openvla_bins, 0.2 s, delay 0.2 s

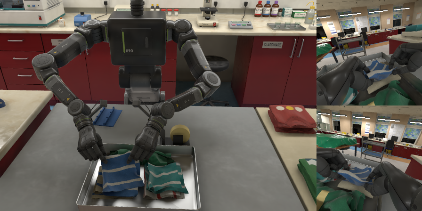R -192 194 967, 53 83 16, -2 20 -98, 0, tips 15 36 124, 16 56 125, 7 44 69, -10 41 62, -21 40 56. L -102 194 965, -54 82 18, 2 -20 98, 0, tips 15 -37 123, 16 -56 125, 7 -43 69, -10 -40 62, -21 -40 55. Base. Camera 1520, 0 -86 -51

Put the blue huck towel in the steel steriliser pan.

128 127 129 128 128 128 29 128 125 128 128 131 128 128 128 129 128 128 128 128 128 128 128 128 129 128 128 128 27 128 128 128 128 128 128 128 128 128 128 128 128 128 128 130 128 128 128
